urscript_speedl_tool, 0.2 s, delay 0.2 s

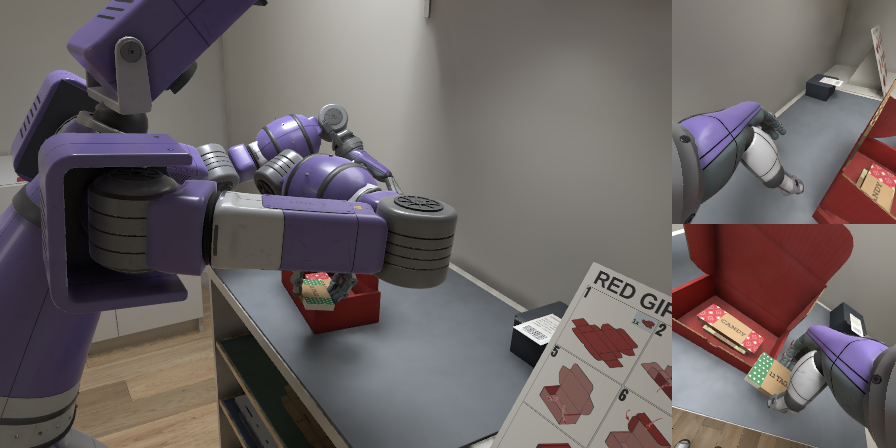R -20 486 908, -18 98 -7, 92 20 34, 45, tips 15 12 124, 21 72 125, 4 72 125, -13 70 122. L 86 444 1187, -7 87 -50, -99 0 14, 76, tips 15 -1 124, 21 -92 126, 4 -92 125, -12 -93 122. Base. Camera 1411, 1 37 93, 100 -2 0

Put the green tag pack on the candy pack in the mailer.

speedl(in_tool([0.191, 0.065, 0.005, -0.18, -0.02, 0.01]), a=5) # right
rq_move(174) # right
set_thumb([0.000, 0.000, 0.000]) # right
set_index([0.000, 0.000, 0.000]) # right
set_middle([0.000, 0.000, 0.000]) # right
set_ring([0.000, 0.000, 0.000]) # right
speedl(in_tool([0.000, 0.000, 0.000, 0.00, 0.00, 0.00]), a=5) # left
rq_move(54) # left
set_thumb([0.000, 0.000, 0.000]) # left
set_index([0.000, 0.000, 0.000]) # left
set_middle([0.000, 0.000, 0.000]) # left
set_ring([0.000, 0.000, 0.000]) # left
set_base([0.000, 0.000, 0.00])
